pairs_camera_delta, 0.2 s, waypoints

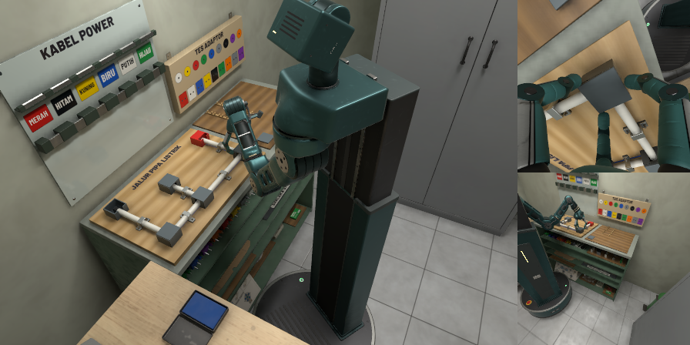R -68 -99 1439, 5 72 69, 0 69 -72, 66, tips 0 -42 152, 34 20 152, -37 21 151. Base. Camera 1823, -6 -73 -68

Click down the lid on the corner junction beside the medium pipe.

position x=-1 y=-11 z=-12 rotation rx=-0.7 ry=-0.1 rz=-0.6 grip=+3 thumb thumb_x=+0 thumb_y=-1 thumb_z=+0 index index_x=+3 index_y=+2 index_z=+0 middle middle_x=+0 middle_y=+0 middle_z=+0 | base forward=+0 left=+0 turn_left=+0.0
